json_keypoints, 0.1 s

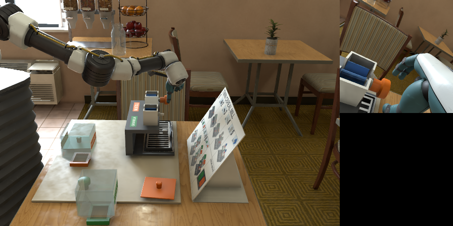R 455 -596 957, 24 21 -95, 93 24 29, 57, tips 15 11 124, 24 82 125, 6 83 125, -10 41 65, -22 39 59. Base. Camera -857 -1081 1516, 85 31 -42, 35 -94 2
{"arm": {"points": [426.3, -621.4, 1071.1, 419.8, -605.5, 946.3, 490.9, -587.1, 968.5], "thumb": [15.0, 10.7, 124.3], "index": [23.6, 82.3, 125.3], "middle": [6.0, 82.8, 124.8], "ring": [-9.7, 40.8, 65.0], "little": [-21.5, 39.3, 59.2]}, "base": [0.0, 0.0, 0.000]}

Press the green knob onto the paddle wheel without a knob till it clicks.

{"arm": {"points": [422.9, -630.8, 1090.1, 416.2, -614.8, 965.3, 487.6, -596.4, 987.6], "thumb": [15.1, 10.4, 124.3], "index": [23.5, 82.2, 125.3], "middle": [6.0, 82.7, 124.8], "ring": [-9.7, 39.8, 65.7], "little": [-21.3, 39.3, 59.0]}, "base": [-0.1, 0.2, 0.000]}
